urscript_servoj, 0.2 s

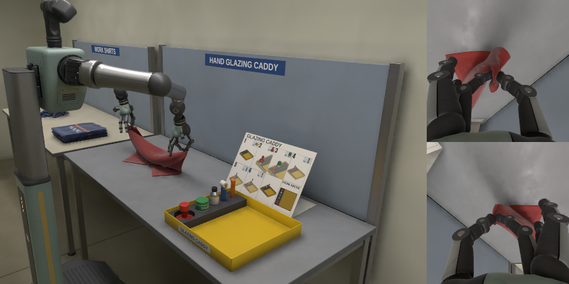R joints 81 58 -99 103 -62 -13 -22, 548 -297 181, 22 9 -97, -88 45 -16, 0, tips 0 -14 144, 23 78 145, 0 3 146, -23 78 145. L joints 90 55 -111 104 -57 -10 -18, 545 283 180, 21 -9 -97, 89 43 15, 1, tips 0 4 144, 23 -78 145, 0 -14 146, -23 -78 145. Torso joints 899. Base. Camera -455 -1751 772, 61 74 -30, 77 -63 1
servoj([1.4206, 1.0118, -1.7221, 1.8006, -1.0824, -0.2303, -0.3765]) # right
rq_move(255) # right
set_thumb([0.000, -0.014, 0.144]) # right
set_index([0.023, 0.078, 0.145]) # right
set_middle([0.000, 0.003, 0.146]) # right
set_ring([-0.023, 0.078, 0.145]) # right
servoj([1.5780, 0.9606, -1.9444, 1.8204, -0.9932, -0.1811, -0.3149]) # left
rq_move(253) # left
set_thumb([0.000, 0.004, 0.144]) # left
set_index([0.023, -0.078, 0.145]) # left
set_middle([0.000, -0.014, 0.146]) # left
set_ring([-0.023, -0.078, 0.145]) # left
set_torso([0.899])
set_base([0.000, 0.000, 0.0000])

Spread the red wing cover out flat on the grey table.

servoj([1.3522, 0.9353, -1.7410, 1.6643, -0.9663, -0.2880, -0.4182]) # right
set_thumb([0.000, 0.011, 0.131]) # right
set_middle([0.000, -0.033, 0.118]) # right
servoj([1.5086, 0.8813, -1.9769, 1.6874, -0.8705, -0.2256, -0.3352]) # left
rq_move(255) # left
set_thumb([0.000, -0.020, 0.128]) # left
set_middle([0.000, 0.026, 0.122]) # left
set_ring([-0.023, -0.079, 0.145]) # left
